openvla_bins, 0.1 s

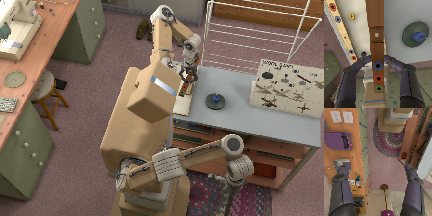R 246 312 1269, 3 54 84, 23 -82 52, 126, tips 0 -74 146, 0 74 147. L 150 -162 2018, 0 54 84, 93 30 -19, 23, tips 0 20 145, 0 -20 146. Base. Camera 1793, 0 -54 -84

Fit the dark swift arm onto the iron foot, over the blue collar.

128 128 128 128 128 128 255 128 128 128 128 128 128 138 131 127 128 135 140 17 128 128 128 128 128 128 128 128 128
